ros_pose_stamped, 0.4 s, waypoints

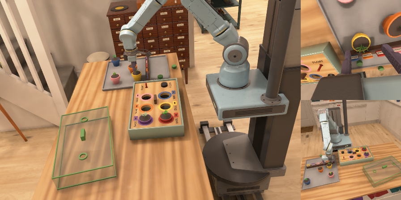R 571 -96 94, 0 0 -100, -3 -100 0, 68. Base. Camera 433 1175 760, 5 -82 -57, -99 2 -11
pose: {position: {x: 0.5711, y: -0.0957, z: 0.0936}, orientation: {x: 1.000, y: -0.015, z: 0.001, w: 0.001}}
gripper: {position: 0.0677}
base: {forward: 0.0000, left: 0.0000, turn_left: 0.000}

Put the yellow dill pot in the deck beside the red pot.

pose: {position: {x: 0.5673, y: -0.0968, z: 0.0496}, orientation: {x: 1.000, y: -0.015, z: 0.000, w: 0.001}}
base: {forward: 0.0000, left: 0.0001, turn_left: 0.000}
